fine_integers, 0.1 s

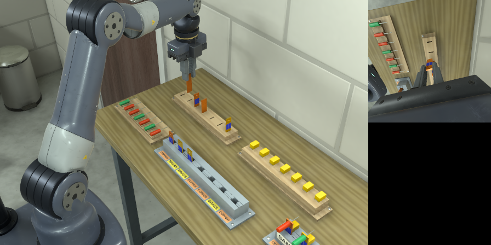R 570 159 129, 0 0 -100, 100 5 0, 17. Base. Camera -112 -703 827, 47 62 -62, 77 -63 -4
56996,15914,12930,21622,22748,-30,1672,0,0,0

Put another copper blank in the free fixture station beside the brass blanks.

54941,13084,14724,19669,24455,-46,0,0,7,0
